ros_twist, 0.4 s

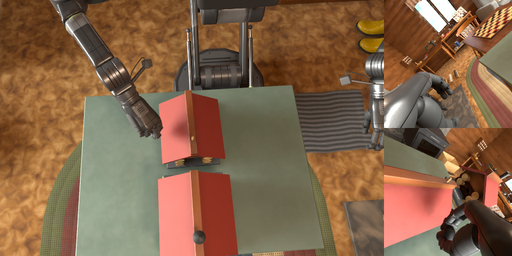R 500 -317 924, 14 -1 -99, 74 67 10, 12, tips 15 30 124, 24 57 125, 6 57 125, -10 42 56, -22 41 51. L 575 340 933, 33 8 -94, -94 6 -33, 42, tips 14 -18 124, 24 -75 125, 6 -75 126, -10 -40 66, -21 -39 60. Base. Camera 854 -219 1850, -36 3 -93, 7 100 0

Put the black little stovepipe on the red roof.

right_twist: {linear: {x: 0.063, y: 0.171, z: 0.124}, angular: {x: 0.02, y: -0.02, z: -0.02}}
right_gripper: {position: 0.000}
right_thumb: {thumb_x: 0.000, thumb_y: 0.000, thumb_z: 0.000}
right_index: {index_x: 0.000, index_y: -0.004, index_z: -0.002}
right_middle: {middle_x: 0.000, middle_y: -0.003, middle_z: -0.001}
right_ring: {ring_x: -0.001, ring_y: 0.005, ring_z: -0.003}
right_little: {little_x: -0.001, little_y: 0.003, little_z: 0.000}
left_twist: {linear: {x: 0.000, y: 0.000, z: 0.000}, angular: {x: 0.00, y: 0.00, z: 0.00}}
left_gripper: {position: 0.042}
left_thumb: {thumb_x: 0.000, thumb_y: 0.000, thumb_z: 0.000}
left_index: {index_x: 0.000, index_y: 0.000, index_z: 0.000}
left_middle: {middle_x: 0.000, middle_y: 0.000, middle_z: 0.000}
left_ring: {ring_x: 0.000, ring_y: 0.000, ring_z: 0.000}
left_little: {little_x: 0.000, little_y: 0.000, little_z: 0.000}
cmd_vel: {linear: {x: 0.000, y: 0.000}, angular: {z: 0.000}}
